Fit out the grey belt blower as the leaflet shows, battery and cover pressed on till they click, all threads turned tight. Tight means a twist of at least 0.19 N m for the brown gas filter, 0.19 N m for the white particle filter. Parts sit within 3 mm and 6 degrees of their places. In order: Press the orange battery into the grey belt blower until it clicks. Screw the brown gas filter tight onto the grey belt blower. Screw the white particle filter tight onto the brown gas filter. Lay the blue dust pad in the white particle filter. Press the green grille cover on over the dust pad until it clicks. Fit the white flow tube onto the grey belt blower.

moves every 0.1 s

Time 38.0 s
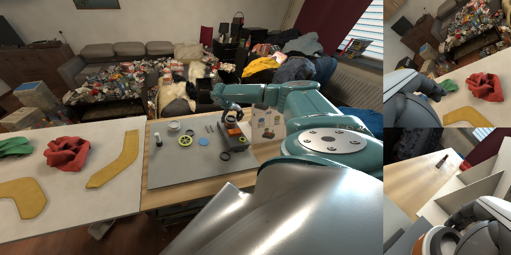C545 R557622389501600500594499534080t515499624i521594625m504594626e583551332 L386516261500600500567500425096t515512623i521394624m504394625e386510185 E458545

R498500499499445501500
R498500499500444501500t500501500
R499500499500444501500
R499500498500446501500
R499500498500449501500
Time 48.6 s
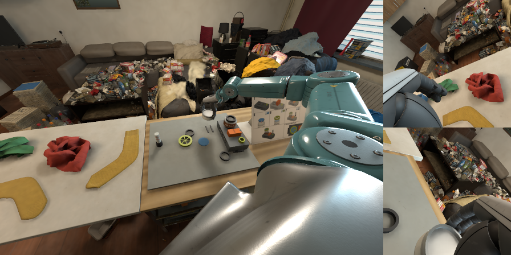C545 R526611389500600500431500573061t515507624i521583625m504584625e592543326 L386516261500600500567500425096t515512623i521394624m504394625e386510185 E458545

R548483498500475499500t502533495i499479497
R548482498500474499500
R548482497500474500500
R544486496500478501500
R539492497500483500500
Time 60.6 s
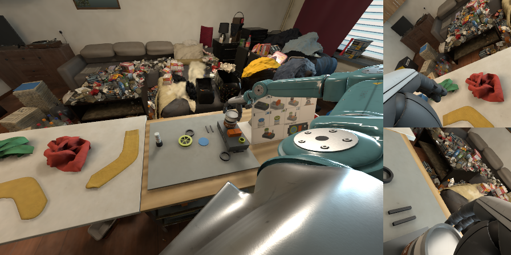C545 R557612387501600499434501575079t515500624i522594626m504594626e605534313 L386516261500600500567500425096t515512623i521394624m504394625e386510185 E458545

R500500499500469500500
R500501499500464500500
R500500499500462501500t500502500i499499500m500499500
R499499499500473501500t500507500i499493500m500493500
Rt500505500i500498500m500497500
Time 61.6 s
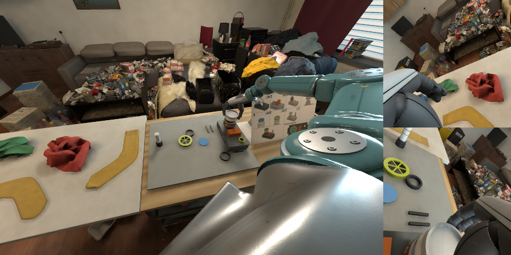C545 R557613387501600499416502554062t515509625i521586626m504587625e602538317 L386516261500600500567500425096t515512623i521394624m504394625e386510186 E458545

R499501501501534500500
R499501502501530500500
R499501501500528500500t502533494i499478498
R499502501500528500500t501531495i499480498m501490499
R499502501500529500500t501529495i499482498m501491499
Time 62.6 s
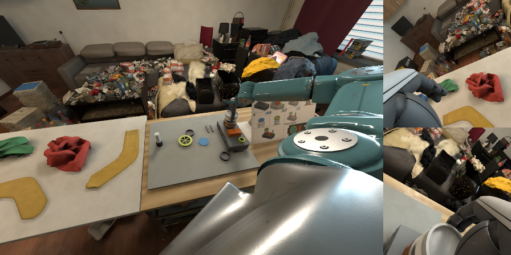C545 R556613388500600500524500597063t514508624i521585626m504586625e602537317 L386516261500600500567500425096t515512623i521394624m504394625e386510186 E458545

R502503503500555499500
R502503502500556499500
R502503501500556499500t503526497i499486499m500493499
R502503501500556499500i499485499e461520526
R503504500499556499500
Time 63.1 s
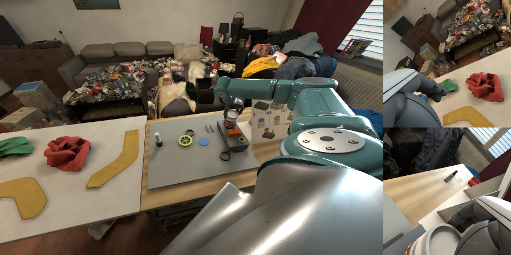C545 R557613389500600501595500532063t514508624i521585625m503586625e587548330 L386516261500600500567500425096t515512623i521394624m504394625e386510186 E458545

R503504500499556499500
R503504499499556499500
R502504498499546499500t505526497
R501504498499525499500t508525497
hold
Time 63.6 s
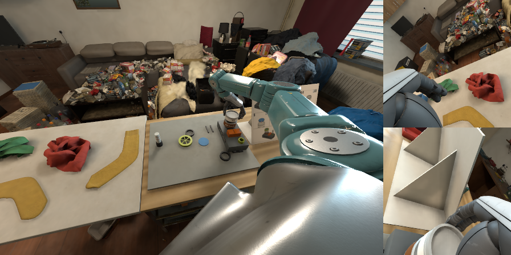C545 R558613389501600501593499463062t508509624i522584626m505587625e570554337 L386516261500600500567500425096t515512623i521394624m504394625e386510186 E458545

Rt513524498i498486499
Rt514523498i498487499
R500503498t508513500i498493500m500495500
R500501498499501501500t500501500i500499500m500499500
R500500498t498499500i500501500m500501500
Rt498499500i500502500m500502500
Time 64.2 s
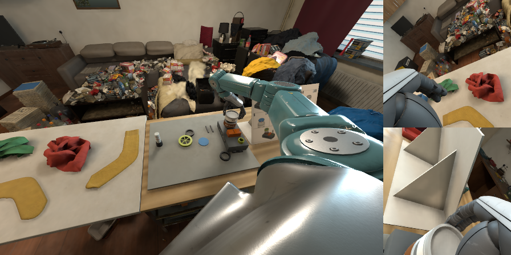C545 R558613389501600501593499463065t509506624i523585626m505588625e570554337 L386516261500600500567500425096t515512623i521394624m504394625e386510185 E458545

Rt499499500i500502500m500502500
Rt499499500i500503500m500503500
R500495500t502492500i499507500m500508500e500495501
R500486500t504490500i499510500m499509500e501487503
R499478500t505496500i499504500m499504500e503480502
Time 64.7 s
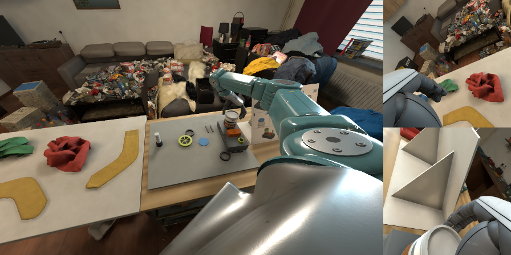C545 R558611388501600500593499462080t510499624i522593626m505596625e571552337 L386516261500600500567500425096t515512623i521394624m504394625e386510185 E458545

R500475500t504495500i499506499m499505500e503478502
R500479500t503491499i499509499m500509500e502481502
Rt502490499i500510499m500509500e501490501
Ri500506499
R500500500
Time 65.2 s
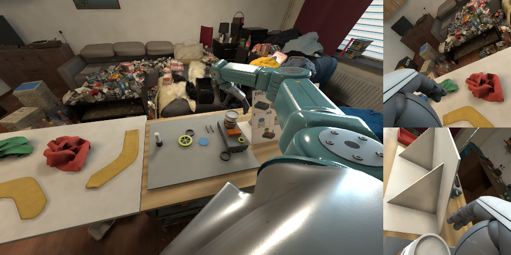C545 R558603388500600500593500462096t515488623i521605624m504606625e572544338 L386516261500600500567500425096t515512623i521394624m504394625e386510185 E458545

hold
hold
Ri498500500m500488501
Ri496500500m500457488
Ri495500499m502442464
Rm502456455
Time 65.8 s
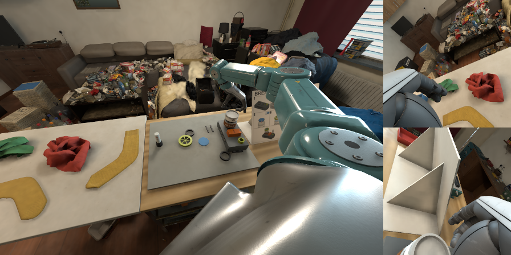C545 R558603388500600500593500462082t515488623i518605624m504563612e572544338 L386516261500600500567500425096t515512623i521394624m504394625e386510186 E458545

Rm502480466
Ri499501500
Rm500498493
Rm500500495
hold
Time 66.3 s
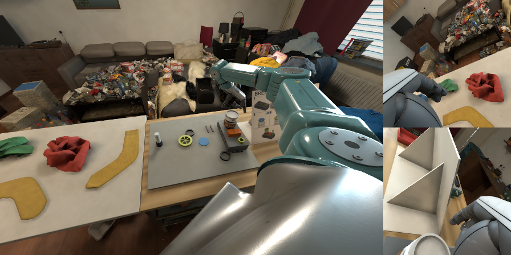C545 R558603388500600500593500462072t515488623i516606624m506544575e572544338 L386516261500600500567500425096t515512623i521394624m504394625e386510186 E458545

R497500499500499500500
R491500495500497500500
R484500490500493500500t500502501i500498501
R477501486500487500500t500512503i500488503m500500498e503497499
R474502485500481500500t500504501i500496501m500499500e503496499
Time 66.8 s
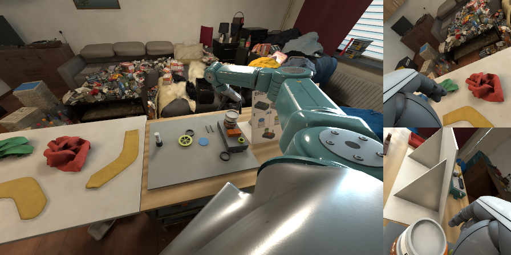C545 R550603384501600500597499476063t515493625i516599626m506544574e572544338 L386516261500600500567500425096t515512623i521394624m504394625e386510186 E458545

R474503486499477500500t500502500i500498500
R476504486499476500500t500506501i500494501m501500500
R476505486499475500500t500501500i500498500
R476506486500475501500t500503500i500497500
R477507487500476501500t500507501i500493501m500500499
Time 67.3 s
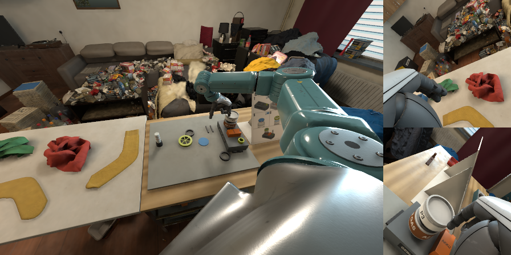C545 R537606376501600500598499521058t515497625i516596626m507544574e574544337 L386516261500600500567500425096t515512623i521394624m504394625e386510185 E458545

R478508487499476500500t500499500i500499500m499500501
R478510487499475500500t500502499i500497499
R478513488500475500500t500500499
R480515488500476500500i500497499
R482517489499476501500t500504500i500495494e500501500
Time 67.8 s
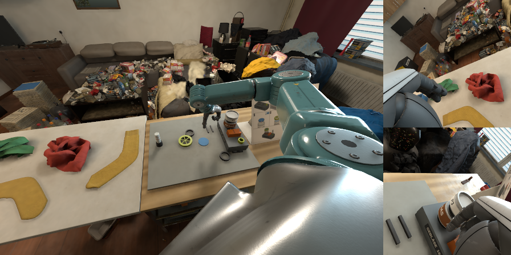C545 R526612370501600500579499562052t515500625i516590625m506544575e573546337 L386516261500600500567500425096t515512623i521394624m504394625e386510186 E458545

R483519490499475501500t500504499
R485521491500475501500t500507495i499496492
R488524492500476500500t500505494i500497494
R491525494500477500500t500504493i500498496
R493526496500479501500t500503493i500499498
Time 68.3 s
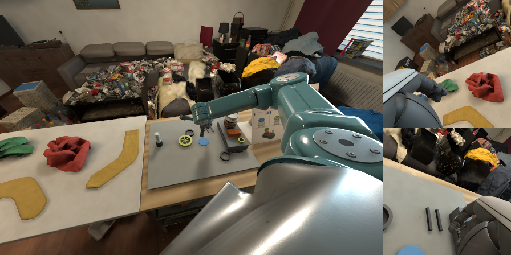C545 R519624366501600500545500589040t516509618i516583615m506544575e574549337 L386516261500600500567500425096t515512623i521394624m504394625e386510186 E458545

R495525498500483501500t500505499i500495499m500500499
R498522499500489500500t499500498i499500500
R499515499500494500500t500500498i500501500
R500507499
Rt500500499i500501500m500500501
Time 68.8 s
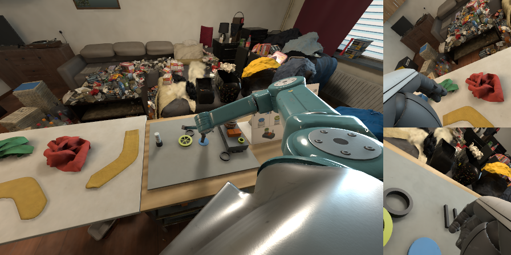C545 R518632365501600500531500595038t515511614i515583615m506544574e575551336 L386516261500600500567500425096t515512623i521394624m504394625e386510186 E458545

hold
hold
R500507502498500502500
R500514502496500503500
R500519501
R500521501
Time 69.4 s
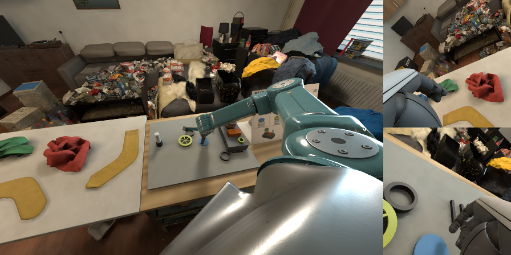C545 R518638366498600496531504595038t515511614i515583615m506544575e575553336 L386516261500600500567500425096t515512623i521394624m504394625e386510186 E458545

R500519500499500500500e493504502
R500514500
R500509500
R500506500
R500503500
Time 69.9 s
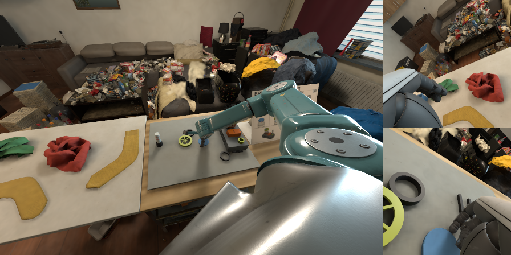C545 R518644366498600496531505595037t515511614i515582614m506544575e572555337 L386516261500600500567500425096t515512623i521394624m504394625e386510186 E458545

hold
Ri500501501
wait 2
Ri501502501
hold
Rt501505493i501496494
hold
Rt500504495i500497496
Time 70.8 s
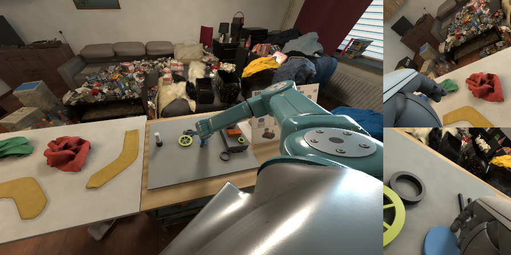C545 R518644366498600495531505595034t516514609i515582609m506544575e572555336 L386516261500600500567500425096t515512623i521394624m504394625e386510185 E458545

Rt499501503i500498503m500500499
Rt499503504i501494503m500500497
hold
Rm500500497
R500501499i500497500m501500497
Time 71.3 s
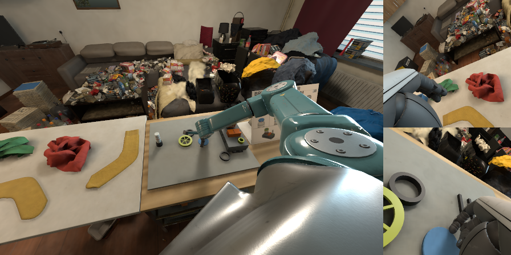C545 R518644366498600495531505595034t515513612i516580612m506544571e572555337 L386516261500600500567500425096t515512623i521394624m504394625e386510186 E458545

Rt500503499m501500497
R500501500m500500497
R500500500m500500497
hold
R500499500
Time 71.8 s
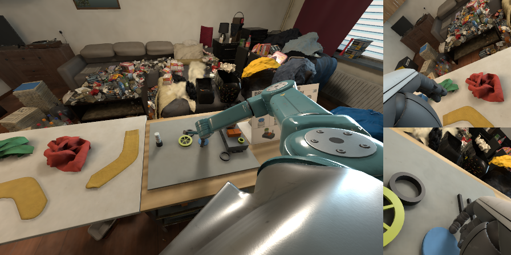C545 R518644366498600495531505595034t515513612i515580612m506544567e572555336 L386516261500600500567500425096t515512623i521394624m504394625e386510186 E458545

R500499500
R500498500
R500497500t500505499i500496499m500501498
R500494500
R500492500m500500497
